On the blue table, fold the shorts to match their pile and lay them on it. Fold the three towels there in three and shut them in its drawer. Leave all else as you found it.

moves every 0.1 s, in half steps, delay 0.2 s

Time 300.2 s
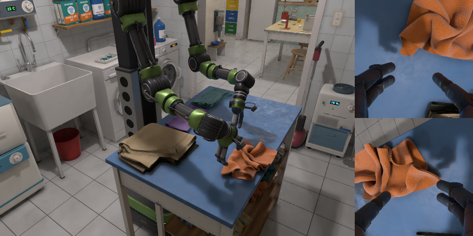C530 R551665462522596519427529438073t500454645i512544646m488545646e474609509 L566667515494599488457487411060t500539645i512462646m488462646e528614609

R506514513 L498514497501500502500
R510522515 L498520494502502503500
R511528516500502500500 L500526493
R513530515 L500530493502502503500
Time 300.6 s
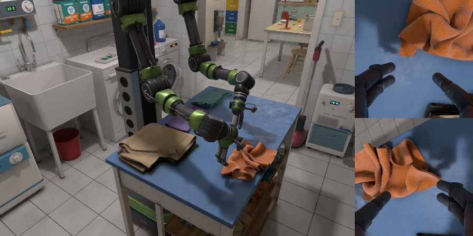C530 R552666462522596519427529438073t500454645i512544646m488545646e475609510 L566668515494599488456487411060t500539645i512462646m488462646e529614609

R510532515 L499532491502502503500
R509532513 L499532491502502503500
R505534511 L500534493
R503534508 L501534494502500503500
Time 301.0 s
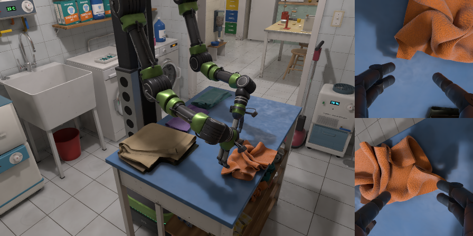C530 R554672465522596519427529439073t500454645i512544646m488545646e476609510 L566674513492599490456487411060t500539645i512462646m488462646e531612605

R501536504 L501534494
R499534503 L501534497
R499534503 L501534497
R499530503 L501530497
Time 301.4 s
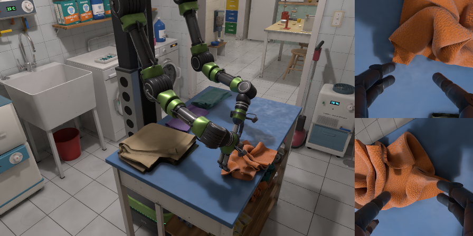C530 R555677466522596519427529439073t500454645i512544646m488545646e476608510 L566679512490599492456488411060t500539645i512462646m488462646e532611603

R498524504 L499524498
R499516503 L500516500
R498508501 L499510503
hold
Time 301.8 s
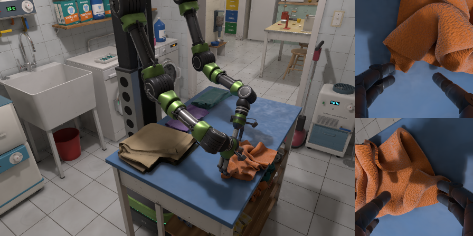C530 R555683466522596519427529439073t500454645i512544646m488544646e478607508 L566685511490599492456488411060t500539645i512462646m488462646e533610601

hold
Ri500501501m500501501 Li500499501
Ri500502501
hold
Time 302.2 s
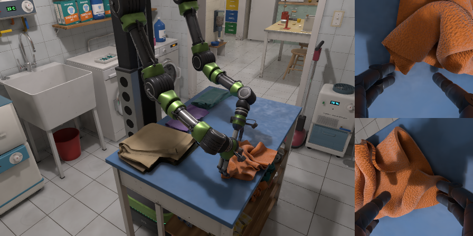C530 R555683465522596519426529439072t500454645i512543646m488543646e478607508 L566685511490599492456488411059t500539645i512462646m488462646e534610601

R499504506
Rm500502500 L499504506i500498501
R497504509502502499500i500503500 L500504510498500501500
R495504513502504499500 L501504516
R491504518500506500500 L502504520498498501500
R489504522500508500500 L501504526498496501500
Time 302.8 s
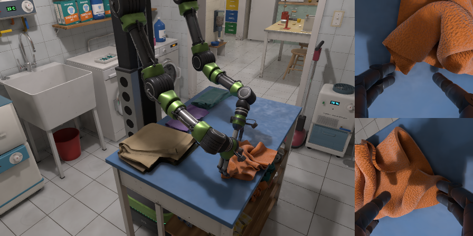C530 R555683466522596518426529439073t500454645i512544647m488544646e478607508 L567685511490599492456488411059t500539645i512463646m488462646e534610601

R485506525500508500500 L502504530500494500500i500494501
R485504525500508500500m500502501 L501504533500494500500
R484504526502510499500 L502506535501494502500i500493501
R484506526503510501500 L502504535501494502500i500492501
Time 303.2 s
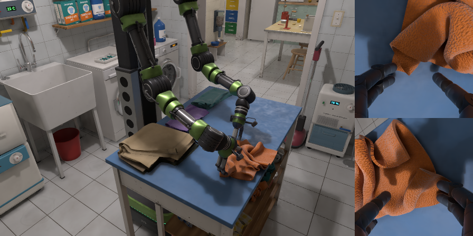C530 R553683468522596517424528442073t500454645i512544646m488544646e475610512 L567685514491599491457488410058t500539645i512465646m488462646e532612604

R483506524503510501500 L503504537501494502500
R481506525501510502500m500503500 L503504539500494500500i500491501
R479506526500510500500 L503504539498494501500
R478506528500510500500 L502506542499494503500i500491501
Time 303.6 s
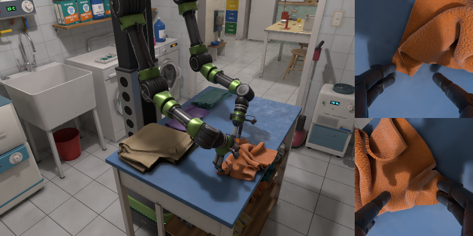C530 R551683472523596515420527446073t500454645i512545647m488544647e470613518 L568685520491599491461488409059t500539645i512463646m488462646e530614609

R478504528500510500500 L503506544499494503500
R478504528501510502500 L503506547501494502500
R478506528502510499500 L503506547501494502500i500491502
R476504529502510499500 L504506548501494502500
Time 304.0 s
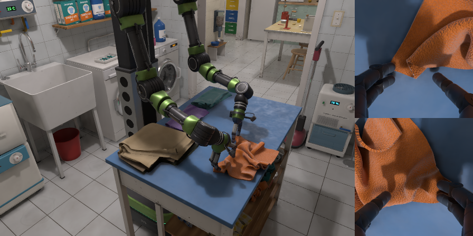C530 R548683475523596513418527450073t500454645i512545647m488544647e467615522 L569685525491599490463488408059t500539645i512463646m488462646e528615613

R473504528502510499500 L504506551501494502500
R472504529501510502500 L505506553500494500500
R472506529501510502500 L503506554500494500500
R470506530501508502500 L504508555498494501500
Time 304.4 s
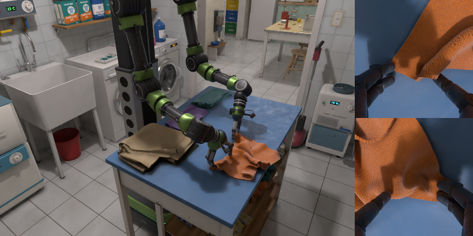C530 R545684479524596512415527454073t500454645i512545647m488544647e462617528 L570685532492599491466488407060t500539645i512462647m488462646e525617618

R470504530500508500500 L504508555499494503500
R470504528500508500500 L505508553499494503500i500492500
R475504524500508500500 L503508547
R479504519 L502506538501496502500
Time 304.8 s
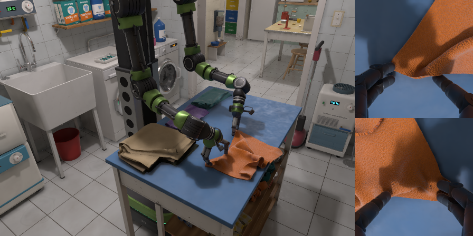C530 R540684483523597511413526458073t500454645i512545647m488544647e456619535 L571685541492599490470488405060t500539645i512462647m488462646e521618625

R486504515502504499500 L500506529
Li500491501
R495504506 Li500491501
hold
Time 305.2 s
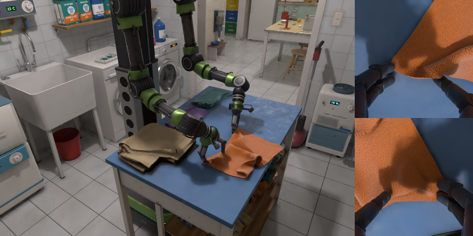C530 R538684485523597510412525460073t500454645i512545646m488544647e454619538 L572685545492599490471489405060t500539645i512461646m488462646e520619627

Ri500501501
R496504505 Li500492501
L497506507
R497504507500502500500 L498506511498502501500
R500506510501504502500i500502500 L499504520497506502500
R501506516501506502500 L499504530497510502500
R504506519501508502500 L500504539498514504500
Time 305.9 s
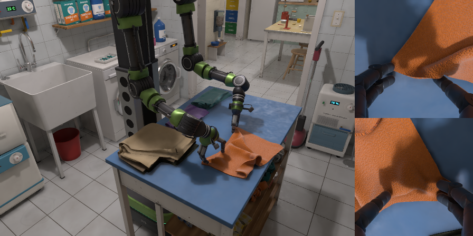C530 R537684485523597509411525461073t500454645i512544647m488544647e453619538 L572685546493599490471489405060t500539645i512461646m488462646e519619628

R505506525501510502500 L501504548496518505500
R508506529501512502500 L505502553495522503500
R510506532499512503500m500501501 L509502555495522503500
R512506535498512501500 L510504554495522503500i500493501
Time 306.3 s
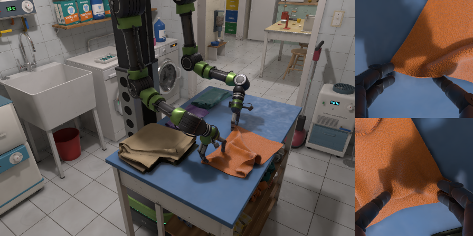C530 R538684488522597508409524465074t500454645i512545647m488546646e452620540 L572685552491599489463487408060t500539645i512461647m488462646e518619629

R513506537500508500500m500500501 L513504554
R514506541i500499500m500499501 L515504553
R515506543t500504500i500498500m500498500 L518506551499504503500
R517506546t500507500i500495500m500495500 L521506551i500494501
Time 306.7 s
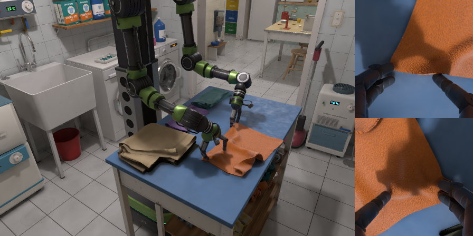C530 R540684492521598506407522469075t500454645i512546647m488547647e451620542 L574685559489599488454484413060t500539645i512461647m488462646e518619630

R521506548t500500501i500499500m500498500 L522506550
R524506552t500497500m500499500 L524506552
R525506553t500496500m500499500 L524506552
R523506555i500501500 L524506552
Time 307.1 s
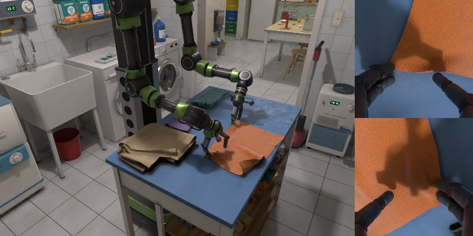C530 R543684498521598506407522470068t500458645i512543647m488545646e449620544 L577685567488599488452484414060t500539645i512462647m488462646e518619631

R520506554 L521506551
R520506554 L520506550i500491500
R518506554502502499500m500500501 L518506551501498502500
R515506553 L516504552
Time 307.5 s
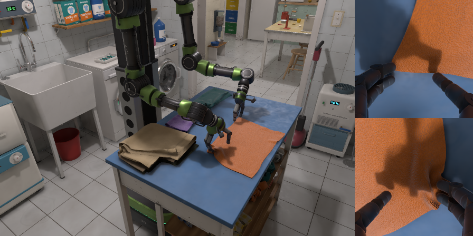C530 R547684506521598506407522470072t500455645i512544646m488544646e448620545 L581685574488599488452484414059t500539645i512463647m488462646e519619632

R511506555500506500500 L514504556499496503500i500490501
R509506559501508502500 L511504558498494501500
R504506563501510502500 L505504560498492501500
R499508562501510502500 L500504560498492501500
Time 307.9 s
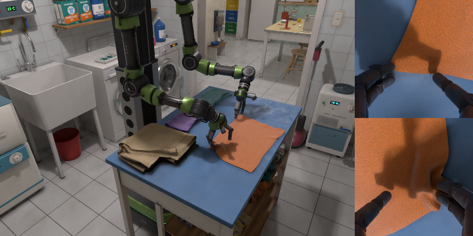C530 R550684515520598505406521471072t500455645i512544646m488544646e446620546 L585685583488599488453484413060t500539645i512462646m488462646e519619633

R494508558500508500500m500501501 L495504557499492503500
R488506552500508500500 L489504551499494503500
R480506545i500501501 L482504544
R472506541 L476504539
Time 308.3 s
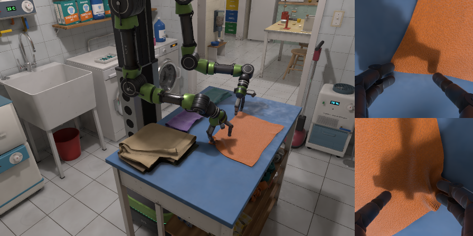C530 R551684524519598504405519476072t500455645i512544646m488543647e443620547 L585685592489598486457483411060t500539645i512461646m488462646e516620635

R467506537502502499500i500501501m500503500 L469504536
R463506538 L462506536499498503500i500493501
R458506538m500505500 L458506538
R456506538i500503500 L456506538i500495501
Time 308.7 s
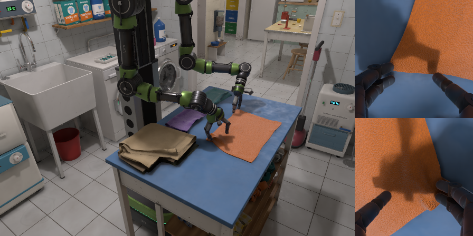C530 R548684530518598503404519478071t500455645i512543647m488542647e438619547 L583685598489598486458483411061t500539645i512460646m488462646e512620635

R456506535 L455506536
R458506531i500504500m500505501 L457506532i500496501
R463506528 L462506526
R472506522i500504500 L470506520
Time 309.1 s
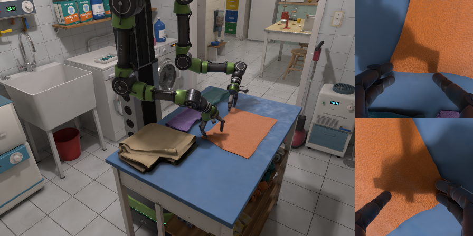C530 R542684535518598503404519478071t500455645i512543647m488543646e431618549 L577685603489598486459483411061t500539645i512459646m488462646e506620636

R480506514i500504500 Li500497501
R488506508m500505500
hold
Rm500506500 Li500498501
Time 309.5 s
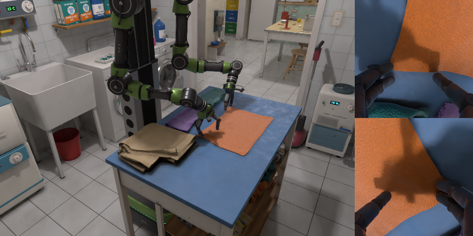C530 R537684539518598503404519478072t500455645i512544647m488543647e426617549 L572685607489598486459483411061t500539645i512460647m488462646e501619637

hold
hold
B500504500
Li500498501 B499516499
B498530497
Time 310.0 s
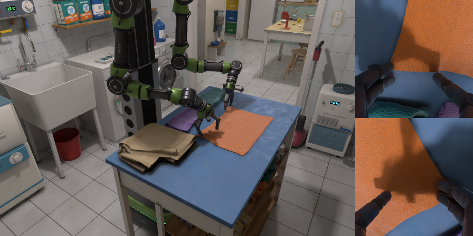C530 R537684539518598503404519478073t500455645i512545647m488544647e426617549 L572685607489598487459483411061t500539645i512460647m488462646e501619636

Li500497501 B497540497
Rm500500501 B497539497
Ri500499501m500498501 Li500495501 B498528498
Ri500498501m500497501 Li500491501
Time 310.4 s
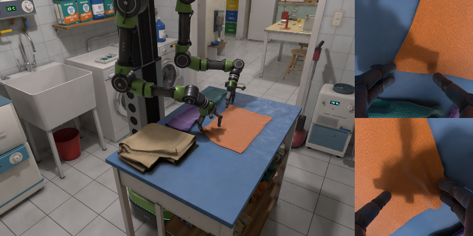C530 R542684549518598503404518478077t500455645i512547646m488550646e431617558 L578685617488598487458483411058t500539645i512465647m488462646e506619645

Ri500497500m500496500 L490502490i500488502
Ri500497500m500495501 Li500485502
Li500487502
Rm500499501
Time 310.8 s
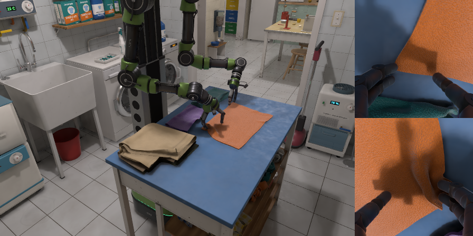C530 R544684553518598504404519479072t500455645i512544647m488544646e434617564 L580685621489598487458483411061t500539645i512460647m488462646e509619651

hold
Rm500502500 Li500498500
Li500497500
Ri500501500 Li500495501
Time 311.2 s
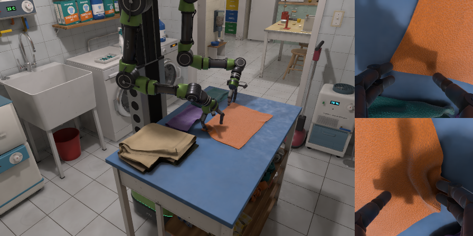C530 R545684553518598503404518479072t500455645i512544647m488543647e434617564 L580685621488598487458483411060t500539645i512461647m488462646e509619651

Rm500501500
Ri500501500
Li500495501
Ri500502500m500502501 Li500496501
